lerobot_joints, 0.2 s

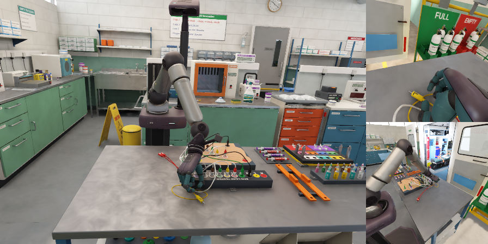R joints -16 54 8 83 97 -32 -38, 703 166 28, 31 24 -92, 69 -72 4, 11, tips 17 29 106, 18 66 108, 6 43 74, -10 40 66, -21 40 59. Torso joints 700. Base. Camera 1384 43 506, -95 9 -30, 7 100 5
{"j1.pos": -15.9, "j2.pos": 53.7, "j3.pos": 7.6, "j4.pos": 83.1, "j5.pos": 96.7, "j6.pos": -32.0, "j7.pos": -37.5, "grip.pos": 11, "thumb_x.pos": 17.2, "thumb_y.pos": 28.7, "thumb_z.pos": 106.4, "index_x.pos": 17.5, "index_y.pos": 66.1, "index_z.pos": 107.7, "middle_x.pos": 6.3, "middle_y.pos": 43.3, "middle_z.pos": 73.7, "ring_x.pos": -9.9, "ring_y.pos": 40.0, "ring_z.pos": 65.8, "little_x.pos": -21.1, "little_y.pos": 39.5, "little_z.pos": 59.2, "t1.pos": 699.7, "forward.pos": 0.0, "left.pos": 0.0, "turn_left.pos": 0.0}

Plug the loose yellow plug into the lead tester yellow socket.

{"j1.pos": -15.3, "j2.pos": 58.2, "j3.pos": 8.9, "j4.pos": 76.4, "j5.pos": 97.9, "j6.pos": -31.8, "j7.pos": -42.2, "grip.pos": 11, "thumb_x.pos": 16.9, "thumb_y.pos": 29.0, "thumb_z.pos": 106.3, "index_x.pos": 18.1, "index_y.pos": 66.7, "index_z.pos": 108.2, "middle_x.pos": 6.3, "middle_y.pos": 43.6, "middle_z.pos": 73.1, "ring_x.pos": -10.1, "ring_y.pos": 40.0, "ring_z.pos": 65.4, "little_x.pos": -21.6, "little_y.pos": 39.5, "little_z.pos": 58.6, "t1.pos": 699.7, "forward.pos": 0.0, "left.pos": -0.1, "turn_left.pos": 0.0}
